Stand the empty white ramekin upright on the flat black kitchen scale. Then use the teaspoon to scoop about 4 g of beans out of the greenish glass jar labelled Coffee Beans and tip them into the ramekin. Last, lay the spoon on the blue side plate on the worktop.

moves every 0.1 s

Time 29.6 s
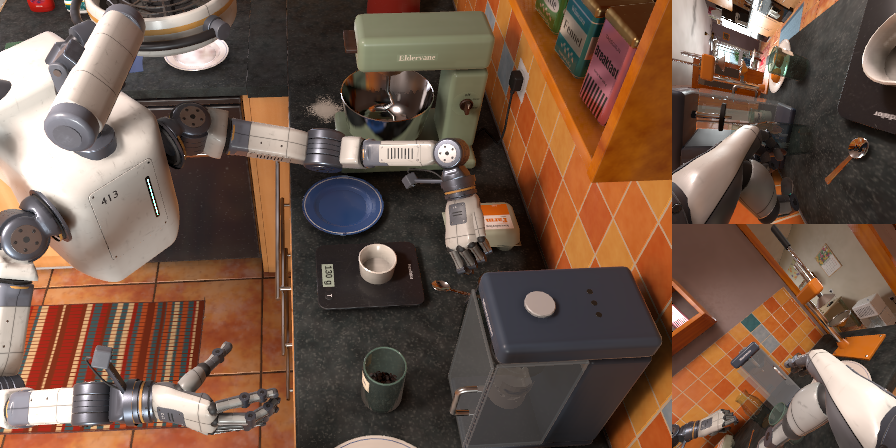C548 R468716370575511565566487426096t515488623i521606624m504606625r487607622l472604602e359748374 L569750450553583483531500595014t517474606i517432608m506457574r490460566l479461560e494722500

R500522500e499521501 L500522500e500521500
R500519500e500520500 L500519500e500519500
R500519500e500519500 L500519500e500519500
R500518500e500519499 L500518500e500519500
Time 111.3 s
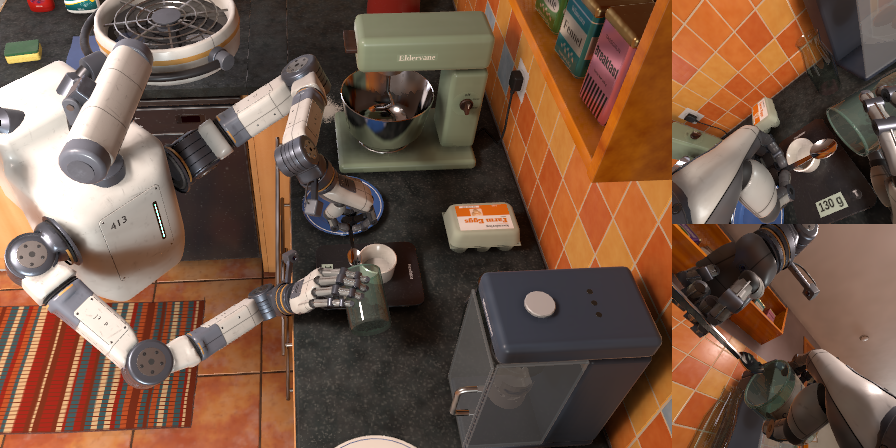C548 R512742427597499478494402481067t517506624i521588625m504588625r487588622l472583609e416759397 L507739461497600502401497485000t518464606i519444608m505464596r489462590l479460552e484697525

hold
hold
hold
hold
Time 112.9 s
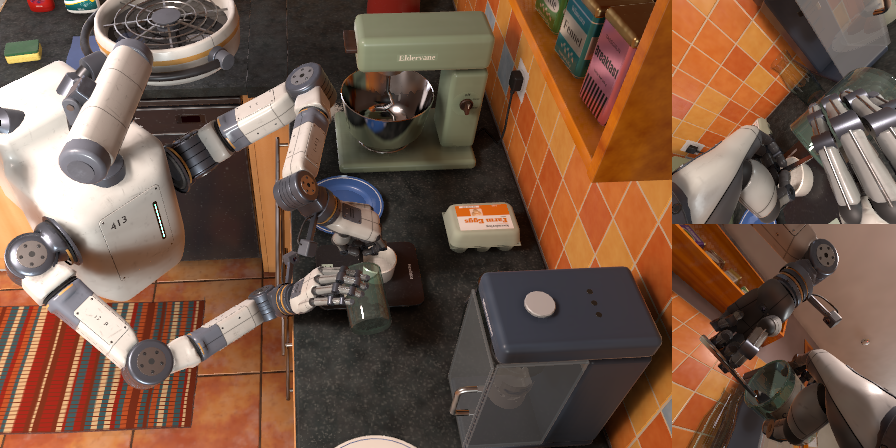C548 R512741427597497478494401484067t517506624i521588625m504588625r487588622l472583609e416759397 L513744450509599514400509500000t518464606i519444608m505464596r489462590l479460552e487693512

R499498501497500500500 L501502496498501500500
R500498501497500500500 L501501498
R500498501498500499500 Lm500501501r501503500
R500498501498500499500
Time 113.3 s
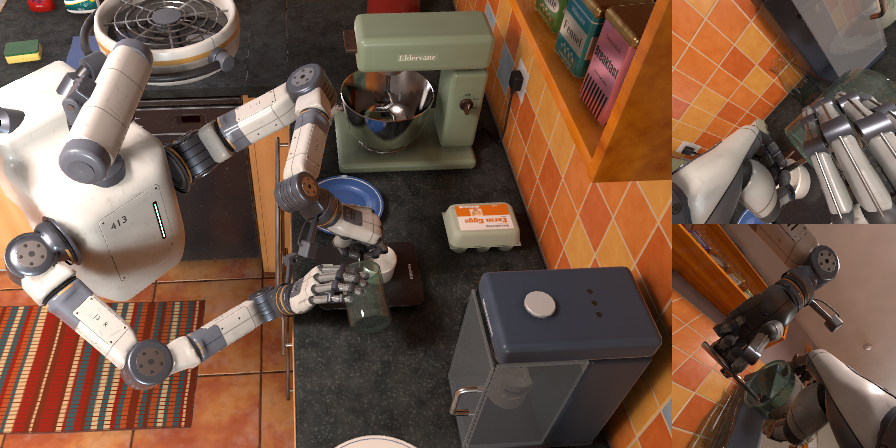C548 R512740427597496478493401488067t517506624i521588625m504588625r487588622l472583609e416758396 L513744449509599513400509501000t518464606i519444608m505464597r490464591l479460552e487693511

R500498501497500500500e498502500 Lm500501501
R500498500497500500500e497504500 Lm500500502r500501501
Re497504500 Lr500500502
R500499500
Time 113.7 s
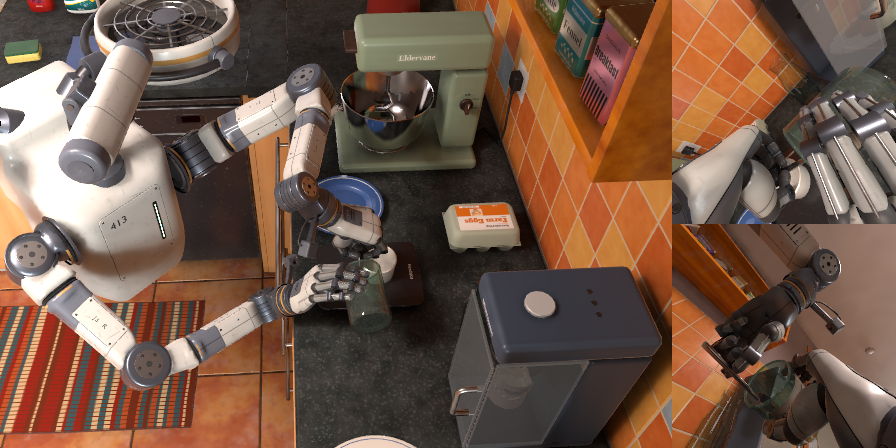C548 R512740427597495478493401491067t517506624i521588625m504588625r487588622l472583609e415759397 L513744449509599513400509501000t518464606i519444608m505465598r490465592l479460552e487693511

R499499501499500499500
hold
R500499500
hold
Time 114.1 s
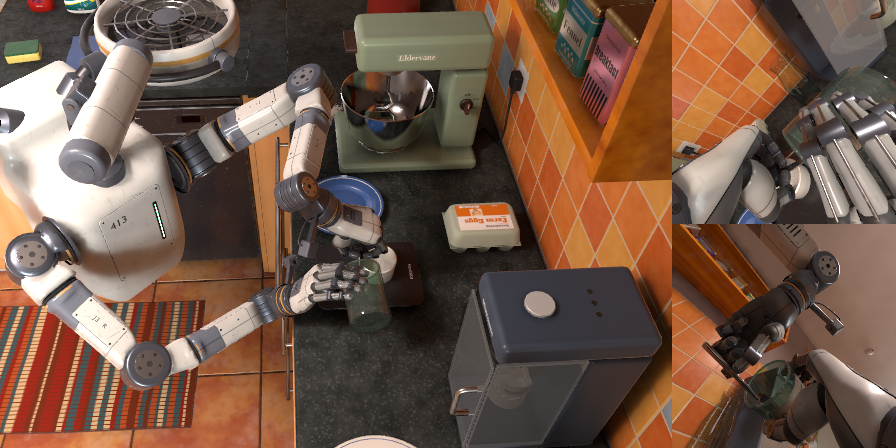C548 R512740427597494478492401492067t517506624i521588625m504588625r487588622l472583609e415759397 L513744449509599513400509501000t518464606i519444608m505465598r490465592l479460552e487693511

hold
hold
hold
hold
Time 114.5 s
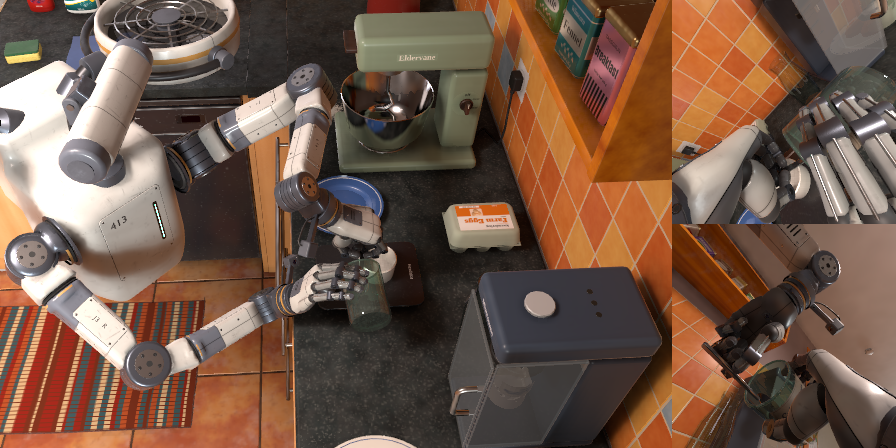C548 R512740427597494478492401492067t517506624i521588625m504588625r487588622l472583609e415759397 L513744449509599513400509501000t518464606i519444608m505465598r490465592l479460552e487693511

hold
hold
hold
hold
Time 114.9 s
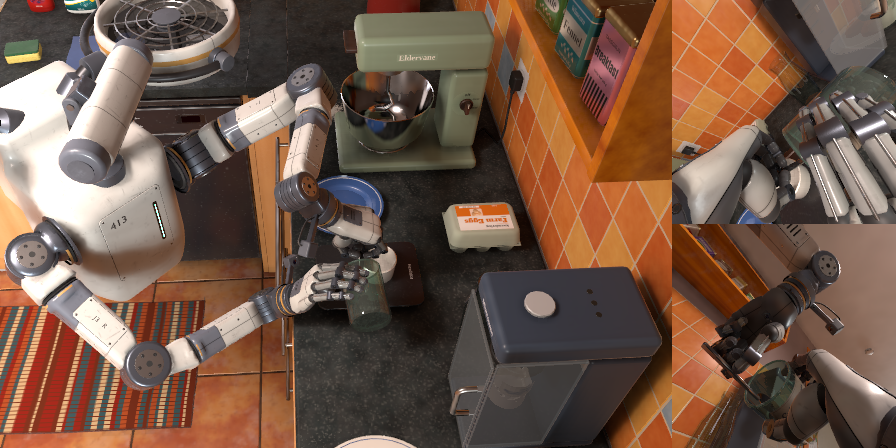C548 R512740427597494478492401492067t517506624i521588625m504588625r487588622l472583609e415759397 L513744449509599513400509501000t518464606i519444608m505465598r490465592l479460552e487693511

hold
hold
hold
hold
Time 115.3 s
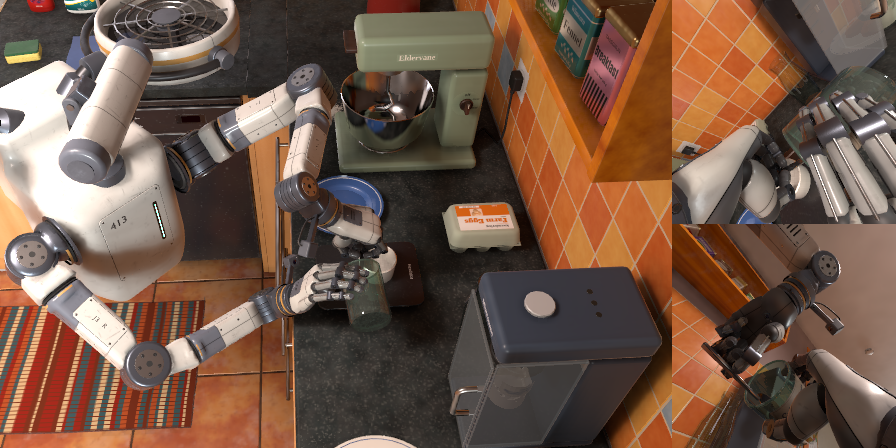C548 R512740427597494478492401492067t517506624i521588625m504588625r487588622l472583609e415759397 L513744449509599513400509501000t518464606i519444608m505465598r490465592l479460552e487693511

hold
hold
hold
hold
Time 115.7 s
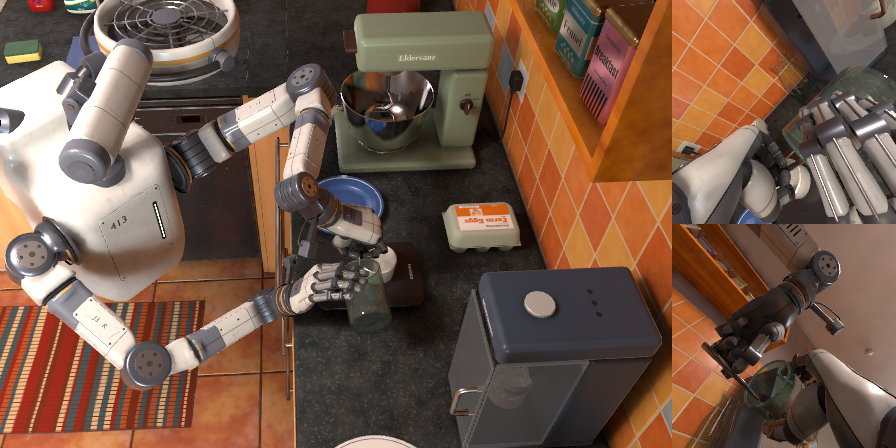C548 R512740427597494478492401492067t517506624i521588625m504588625r487588622l472583609e415759397 L513744449509599513400509501000t518464606i519444608m505465598r490465592l479460552e487693511

hold
hold
hold
hold
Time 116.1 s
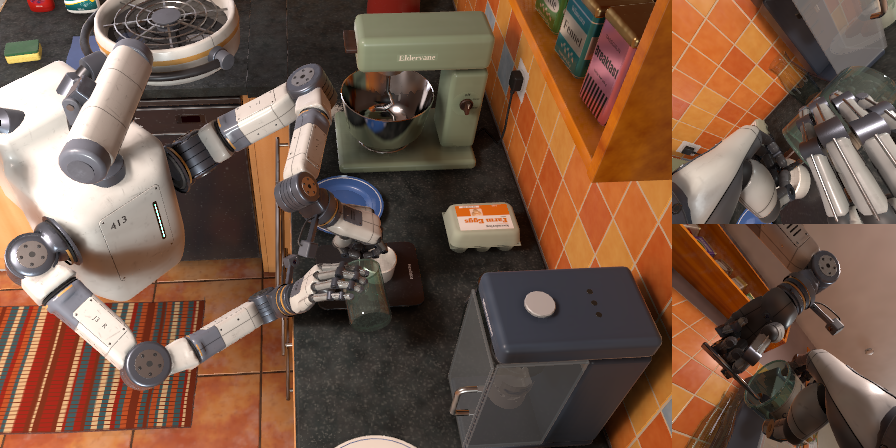C548 R512740427597494478492401492067t517506624i521588625m504588625r487588622l472583609e415759397 L513744449509599513400509501000t518464606i519444608m505465598r490465592l479460552e487693511

hold
hold
hold
hold
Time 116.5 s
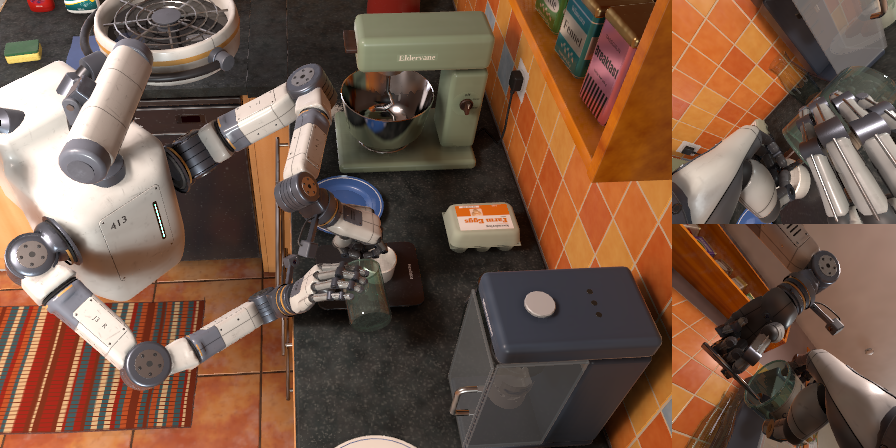C548 R512740427597494478492401492067t517506624i521588625m504588625r487588622l472583609e415759397 L513744449509599513400509501000t518464606i519444608m505465598r490465592l479460552e487693511

hold
hold
hold
hold
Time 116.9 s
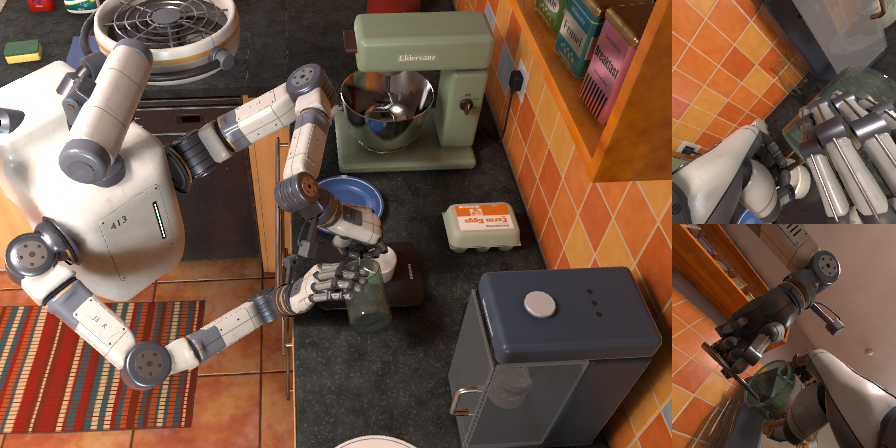C548 R512740427597494478492401492067t517506624i521588625m504588625r487588622l472583609e415759397 L513744449509599513400509501000t518464606i519444608m505465598r490465592l479460552e487693511

hold
hold
hold
hold
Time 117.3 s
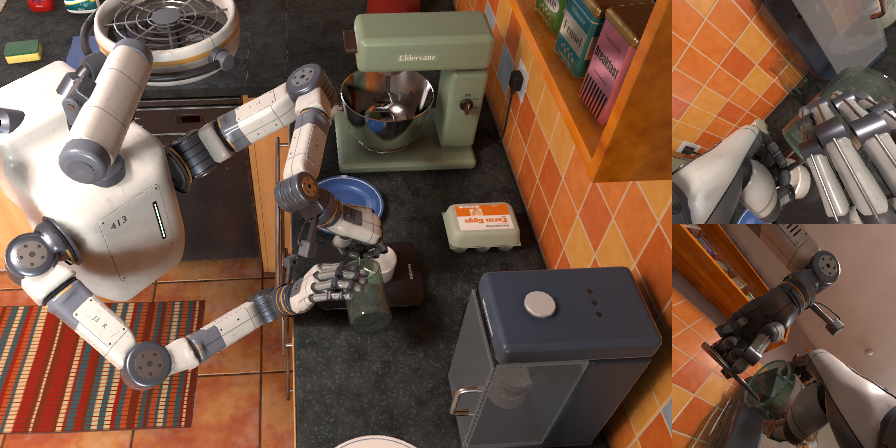C548 R512740427597494478492401492067t517506624i521588625m504588625r487588622l472583609e415759397 L513744449509599513400509501000t518464606i519444608m505465598r490465592l479460552e487693511

hold
hold
hold
hold
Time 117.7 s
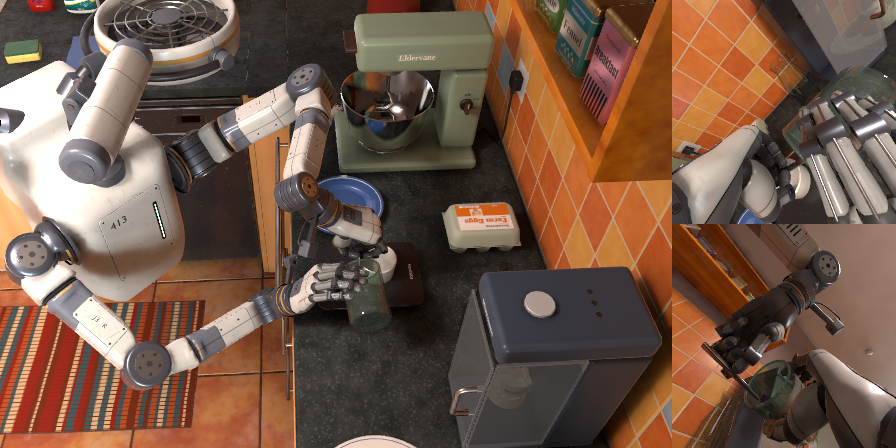C548 R512740427597494478492401492067t517506624i521588625m504588625r487588622l472583609e415759397 L513744449509599513400509501000t518464606i519444608m505465598r490465592l479460552e487693511

hold
hold
hold
hold
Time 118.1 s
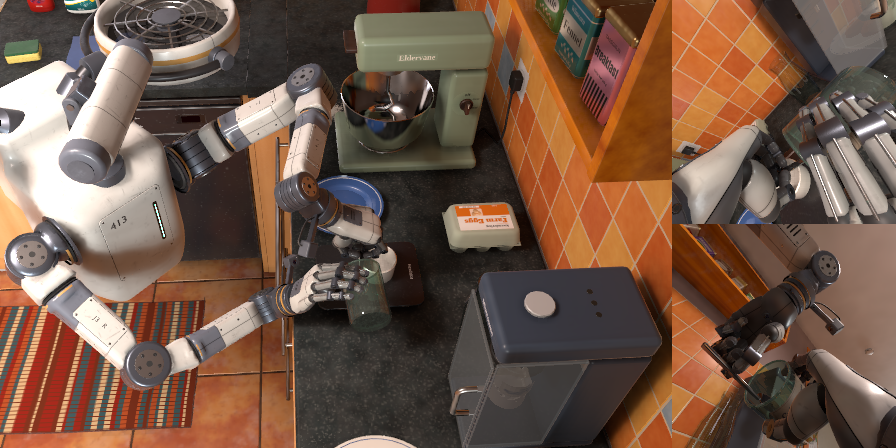C548 R512740427597494478492401492067t517506624i521588625m504588625r487588622l472583609e415759397 L513744449509599513400509501000t518464606i519444608m505465598r490465592l479460552e487693511

hold
hold
hold
hold
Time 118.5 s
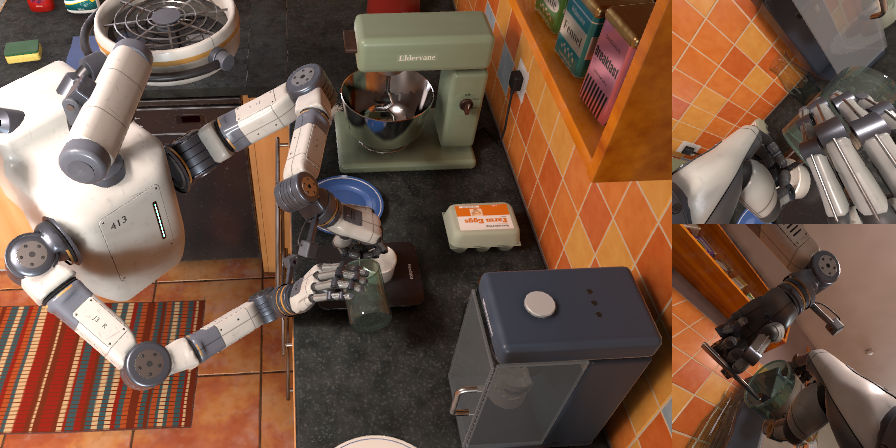C548 R512740427597494478492401492067t517506624i521588625m504588625r487588622l472583609e415759397 L513744449509599513400509501000t518464606i519444608m505465598r490465592l479460552e487693511

hold
hold
hold
hold
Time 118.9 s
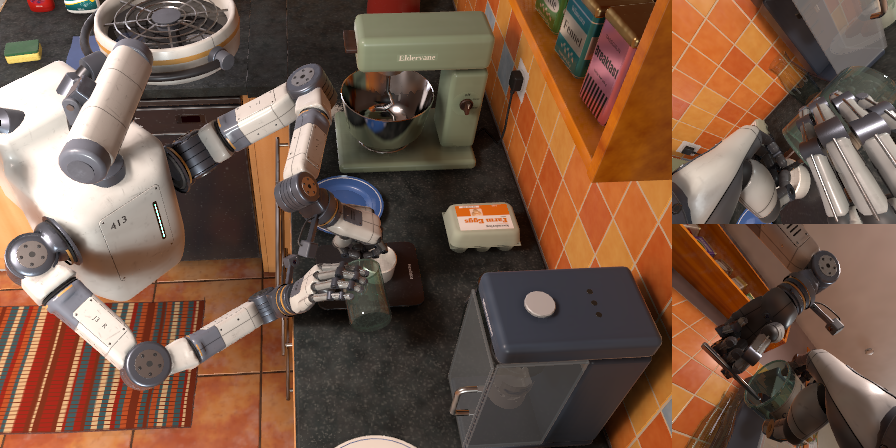C548 R512740427597494478492401492067t517506624i521588625m504588625r487588622l472583609e415759397 L513744449509599513400509501000t518464606i519444608m505465598r490465592l479460552e487693511

hold
hold
hold
hold
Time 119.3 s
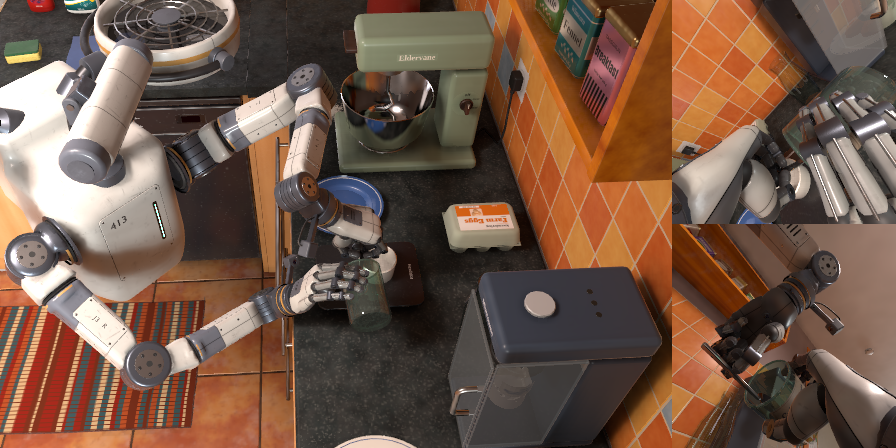C548 R512740427597494478492401492067t517506624i521588625m504588625r487588622l472583609e415759397 L513744449509599513400509501000t518464606i519444608m505465598r490465592l479460552e487693511

hold
hold
hold
hold
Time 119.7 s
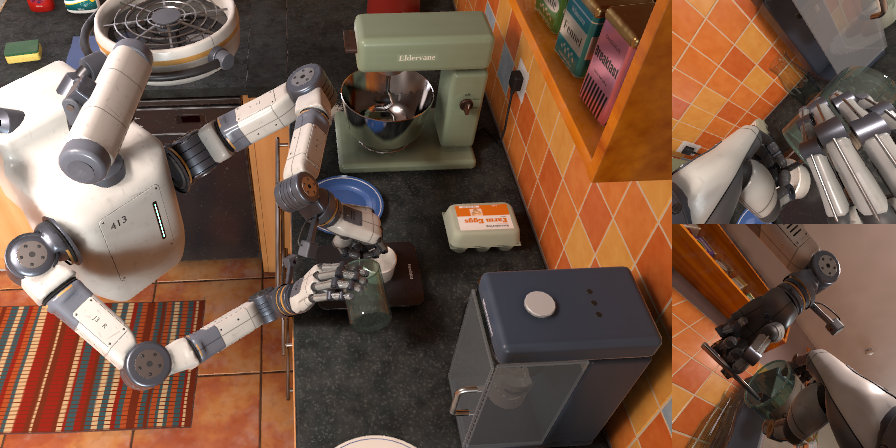C548 R512740427597494478492401492067t517506624i521588625m504588625r487588622l472583609e415759397 L513744449509599513400509501000t518464606i519444608m505465598r490465592l479460552e487693511

hold
hold
hold
hold
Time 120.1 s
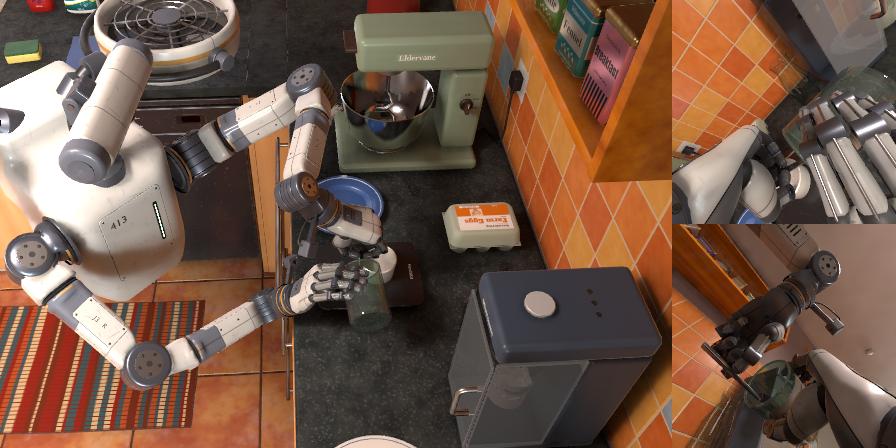C548 R512740427597494478492401492067t517506624i521588625m504588625r487588622l472583609e415759397 L513744449509599513400509501000t518464606i519444608m505465598r490465592l479460552e487693511

hold
hold
hold
hold
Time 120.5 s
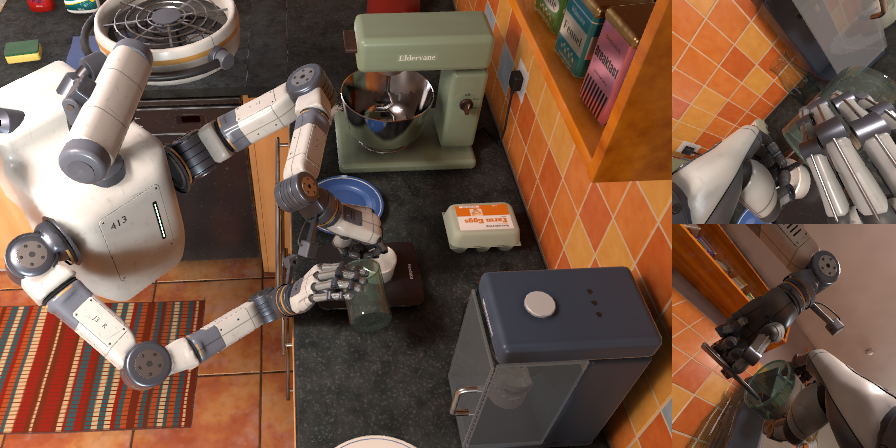C548 R512740427597494478492401492067t517506624i521588625m504588625r487588622l472583609e415759397 L513744449509599513400509501000t518464606i519444608m505465598r490465592l479460552e487693511

hold
hold
hold
hold
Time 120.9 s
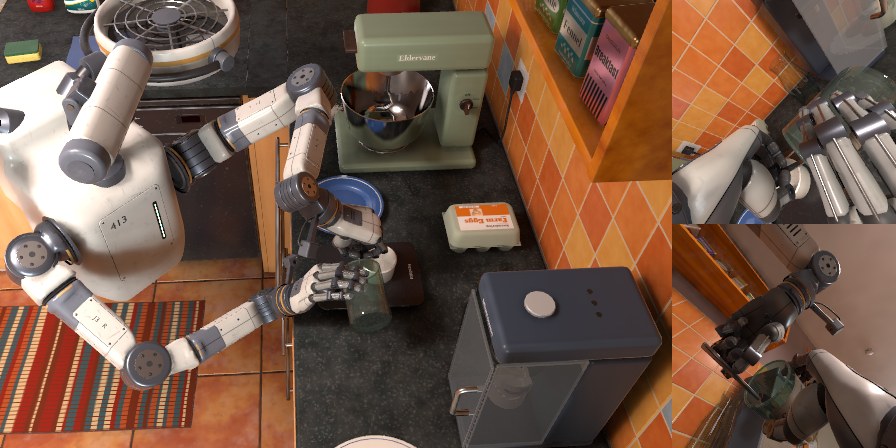C548 R512740427597494478492401492067t517506624i521588625m504588625r487588622l472583609e415759397 L513744449509599513400509501000t518464606i519444608m505465598r490465592l479460552e487693511

hold
L500500499
L500500497
L500501496499500500500
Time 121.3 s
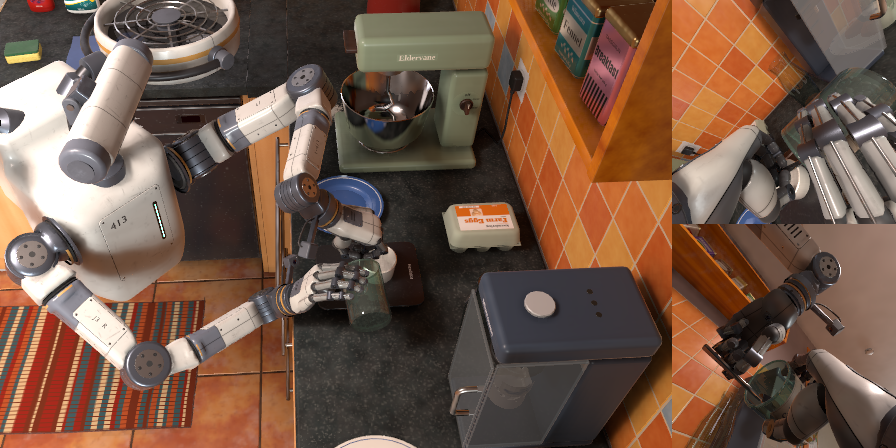C548 R512740427597494478492401492067t517506624i521588625m504588625r487588622l472583609e415759397 L513744448509599513400509501000t518464606i519444608m505465598r490465592l479460552e487693511

L500501495
L501501495
L501502494499500500500
L501502494
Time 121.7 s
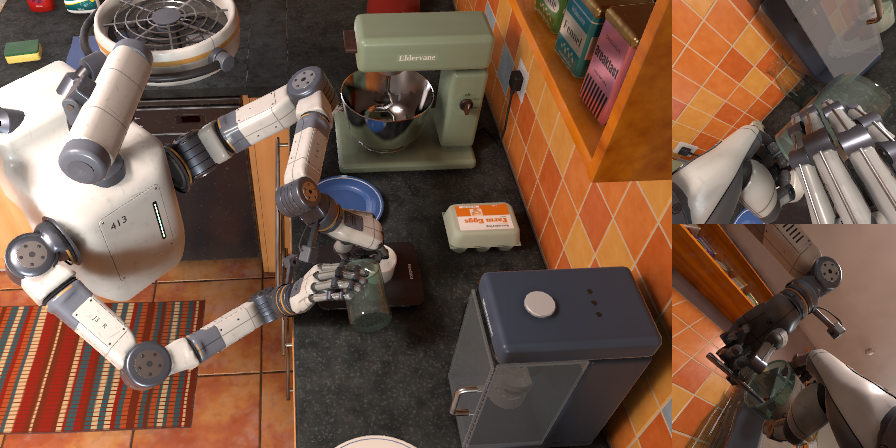C548 R512740427597494478492401492067t517506624i521588625m504588625r487588622l472583609e415759397 L514745446509599512400509501000t518464606i519444608m505465598r490465592l479460552e488693509

L501501495499500501500
L501500495499500502500
L500501495499500502500
L501501495
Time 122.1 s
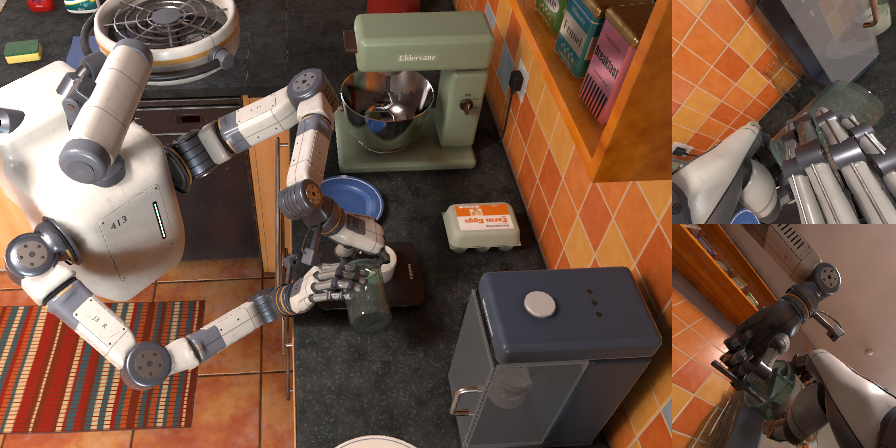C548 R512740427597494478492401492067t517506624i521588625m504588625r487588622l472583609e415759397 L514745443506599510400506500000t518464606i519444608m505465598r490465592l479460552e488693507

L501501495500500502500
L501501495500500502500
L501500496499500502500
L500500497
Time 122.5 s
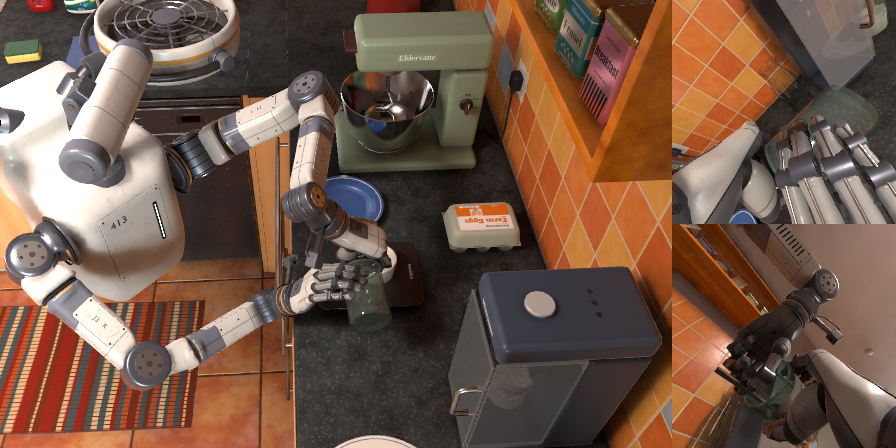C548 R512740427597494478492401492067t517506624i521588625m504588625r487588622l472583609e415759397 L514746441503599509400503500000t518464606i519444608m505465598r490465592l479460552e489693506

hold
hold
hold
hold
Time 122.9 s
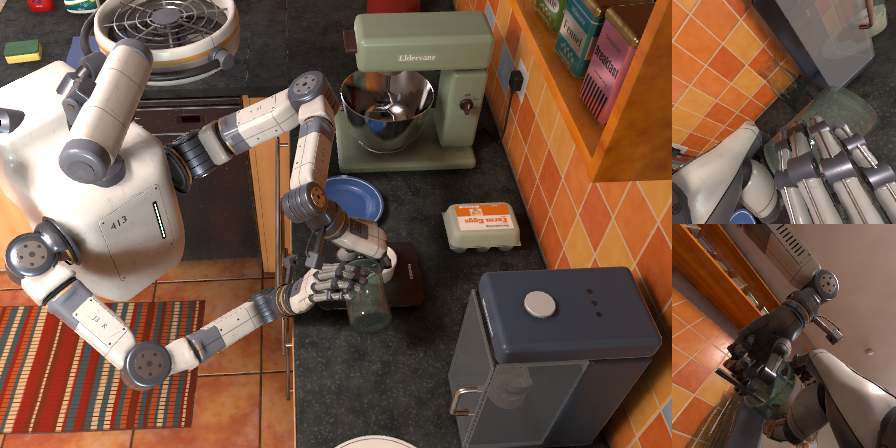C548 R512740427597494478492401492067t517506624i521588625m504588625r487588622l472583609e415759397 L514746441503600509400503500000t518464606i519444608m505465598r490465592l479460552e489693505

hold
hold
hold
hold
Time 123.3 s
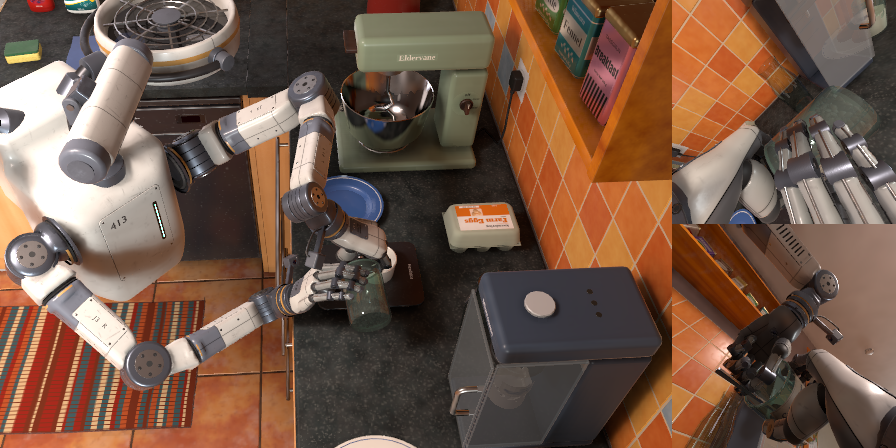C548 R512740427597494478492401492067t517506624i521588625m504588625r487588622l472583609e415759397 L514746441503600509400503500000t518464606i519444608m505465598r490465592l479460552e489693505

hold
hold
hold
hold
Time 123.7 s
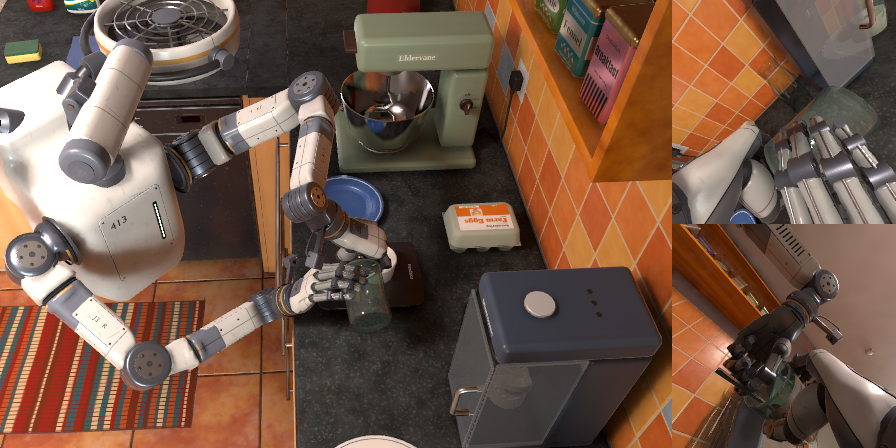C548 R512740427597494478492401492067t517506624i521588625m504588625r487588622l472583609e415759397 L514746441503600509400503500000t518464606i519444608m505465598r490465592l479460552e489693505

hold
hold
hold
hold
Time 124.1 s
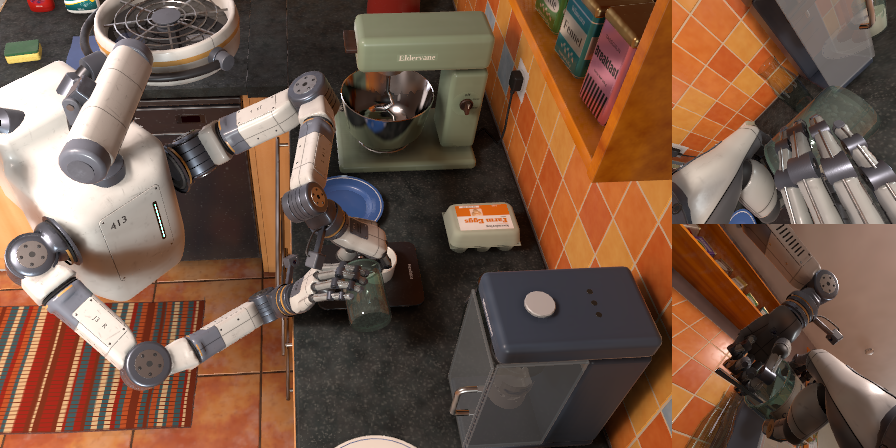C548 R512740427597494478492401492067t517506624i521588625m504588625r487588622l472583609e415759397 L514746441503600509400503500000t518464606i519444608m505465598r490465592l479460552e489693505

hold
hold
hold
hold
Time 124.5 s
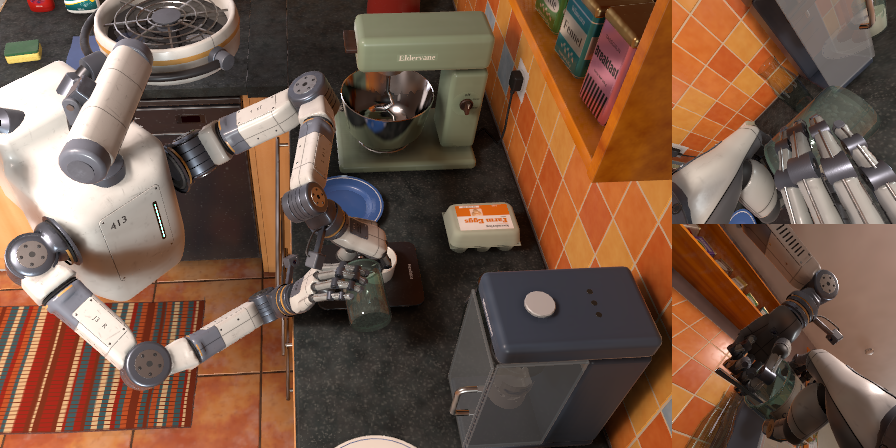C548 R512740427597494478492401492067t517506624i521588625m504588625r487588622l472583609e415759397 L514746441503600509400503500000t518464606i519444608m505465598r490465592l479460552e489693505

hold
hold
hold
hold
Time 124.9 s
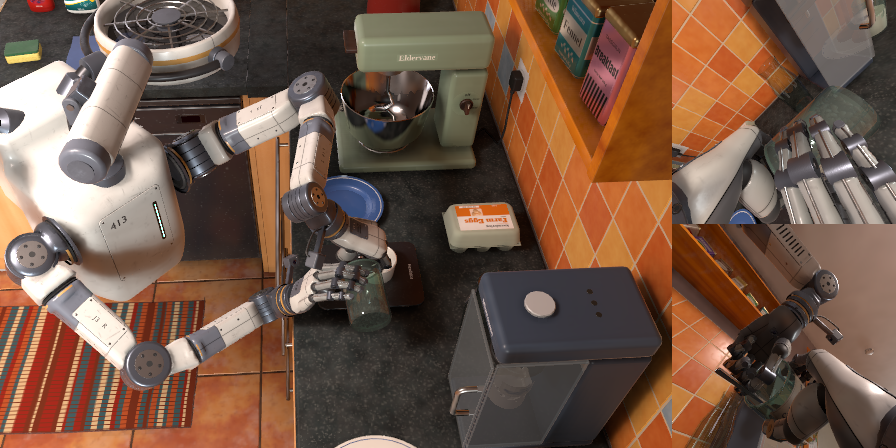C548 R512740427597494478492401492067t517506624i521588625m504588625r487588622l472583609e415759397 L514746441503600509400503500000t518464606i519444608m505465598r490465592l479460552e489693505

hold
hold
hold
hold
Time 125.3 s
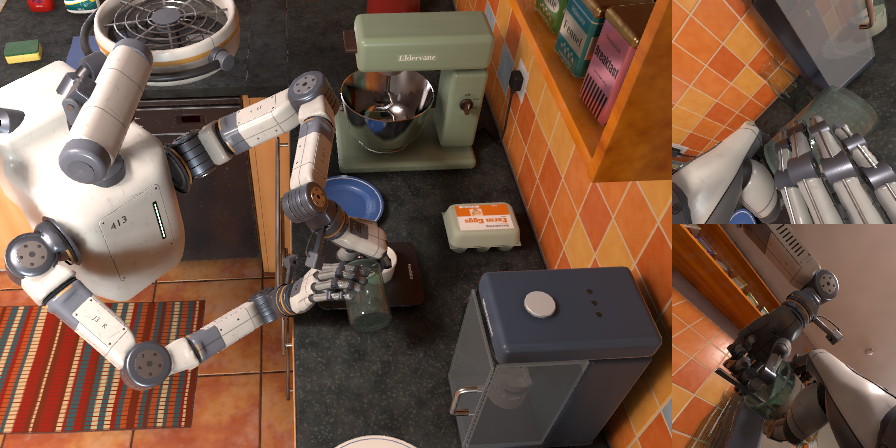C548 R512740427597494478492401492067t517506624i521588625m504588625r487588622l472583609e415759397 L514746441503600509400503500000t518464606i519444608m505465598r490465592l479460552e489693505

hold
hold
hold
hold
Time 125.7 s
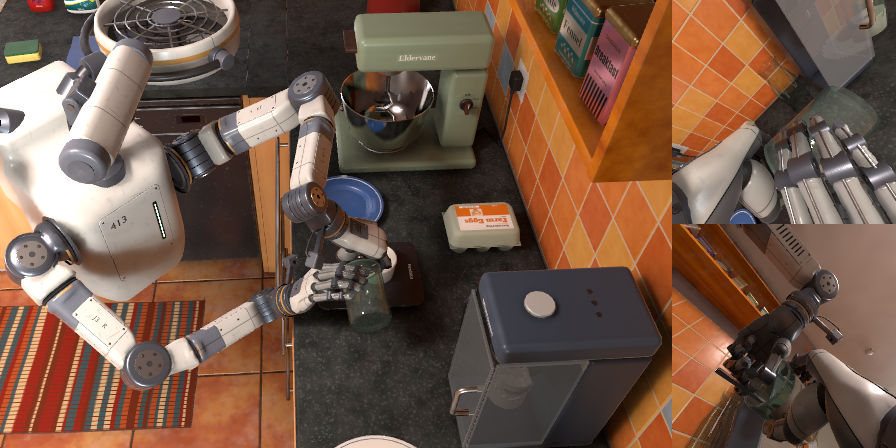C548 R512740427597494478492401492067t517506624i521588625m504588625r487588622l472583609e415759397 L514746441503600509400503500000t518464606i519444608m505465598r490465592l479460552e489693505

hold
hold
hold
hold
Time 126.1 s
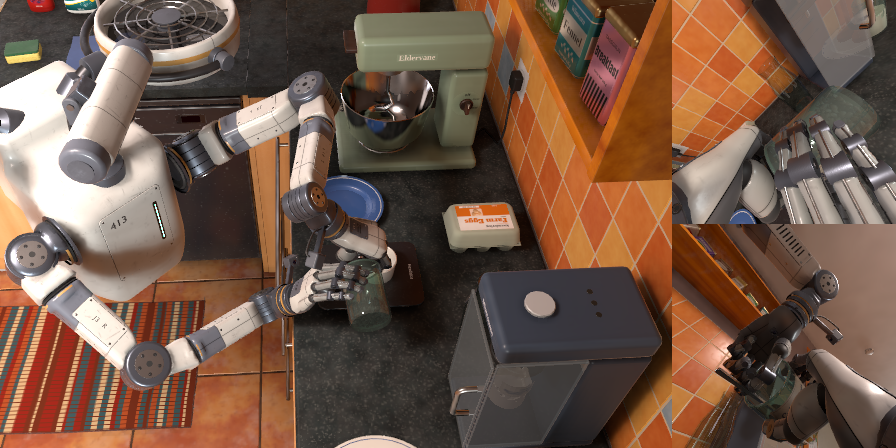C548 R512740427597494478492401492067t517506624i521588625m504588625r487588622l472583609e415759397 L514746441503600509400503500000t518464606i519444608m505465598r490465592l479460552e489693505

hold
hold
hold
hold
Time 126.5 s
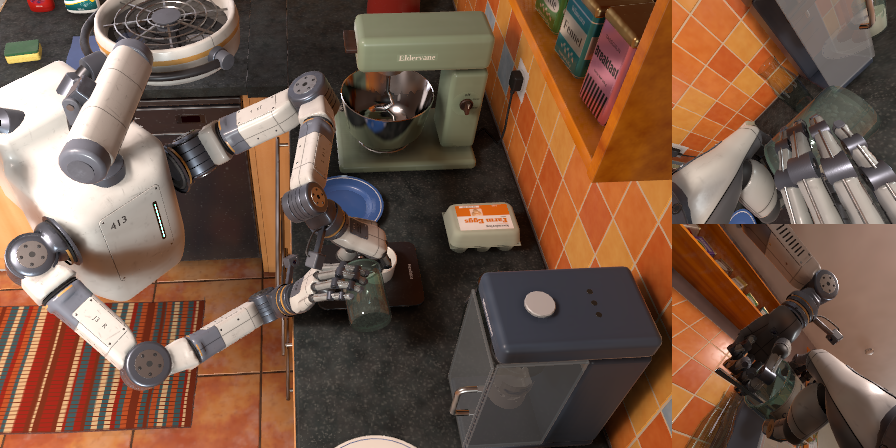C548 R512740427597494478492401492067t517506624i521588625m504588625r487588622l472583609e415759397 L514746441503600509400503500000t518464606i519444608m505465598r490465592l479460552e489693505

hold
hold
hold
hold
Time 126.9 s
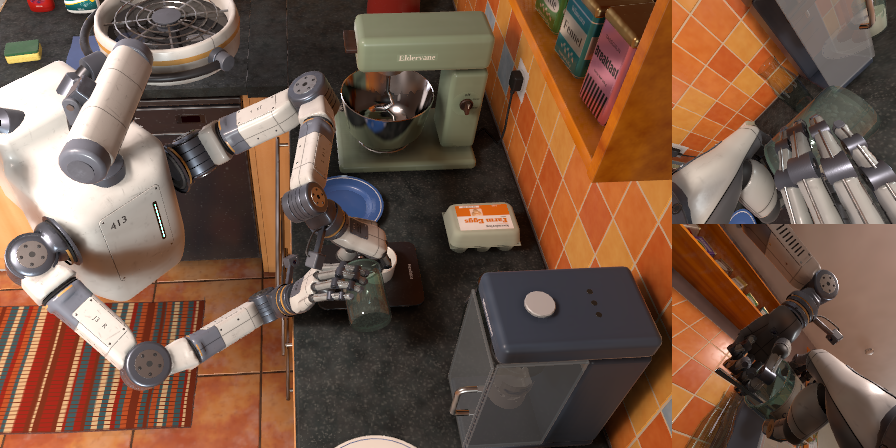C548 R512740427597494478492401492067t517506624i521588625m504588625r487588622l472583609e415759397 L514746441503600509400503500000t518464606i519444608m505465598r490465592l479460552e489693505

hold
hold
hold
hold
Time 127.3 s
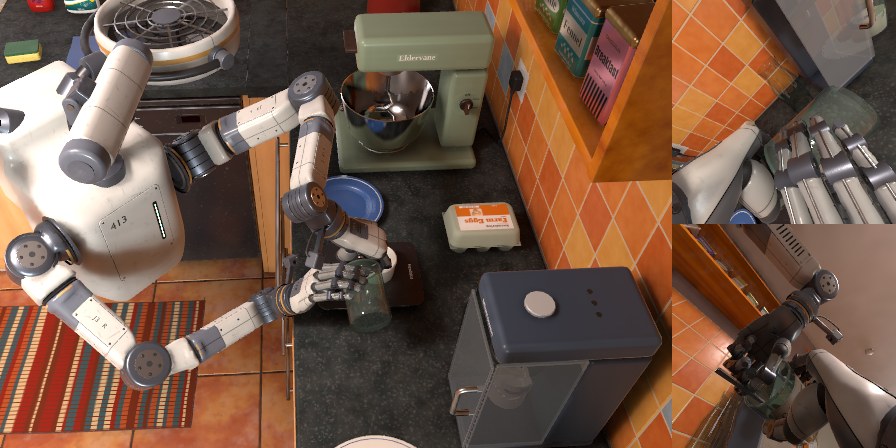C548 R512740427597494478492401492067t517506624i521588625m504588625r487588622l472583609e415759397 L514746441503600509400503500000t518464606i519444608m505465598r490465592l479460552e489693505

hold
hold
hold
hold
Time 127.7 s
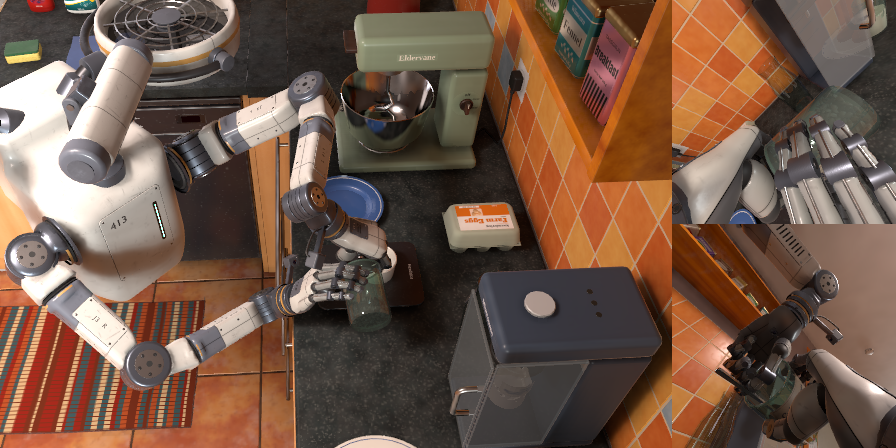C548 R512740427597494478492401492067t517506624i521588625m504588625r487588622l472583609e415759397 L514746441503600509400503500000t518464606i519444608m505465598r490465592l479460552e489693505

hold
hold
hold
hold
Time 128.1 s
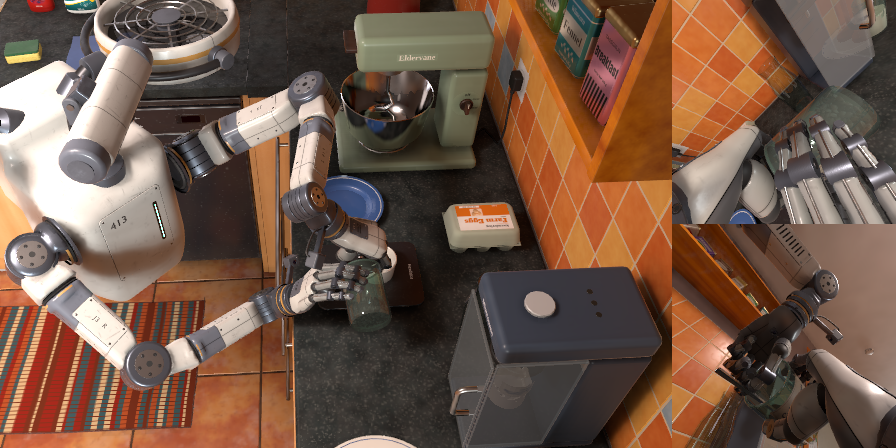C548 R512740427597494478492401492067t517506624i521588625m504588625r487588622l472583609e415759397 L514746441503600509400503500000t518464606i519444608m505465598r490465592l479460552e489693505

hold
hold
hold
hold
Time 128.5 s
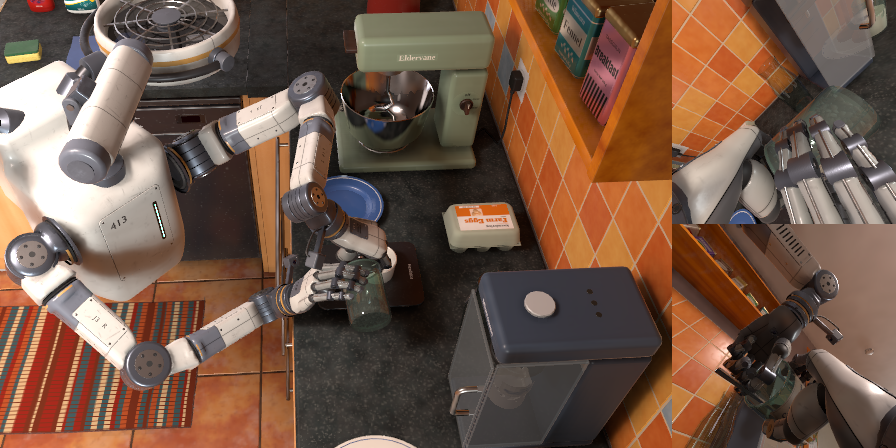C548 R512740427597494478492401492067t517506624i521588625m504588625r487588622l472583609e415759397 L514746441503600509400503500000t518464606i519444608m505465598r490465592l479460552e489693505

hold
hold
hold
hold
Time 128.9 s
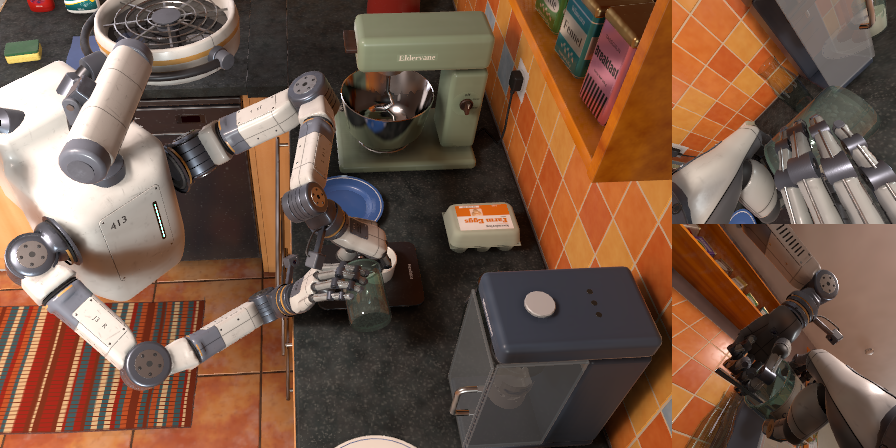C548 R512740427597494478492401492067t517506624i521588625m504588625r487588622l472583609e415759397 L514746441503600509400503500000t518464606i519444608m505465598r490465592l479460552e489693505

hold
hold
hold
hold
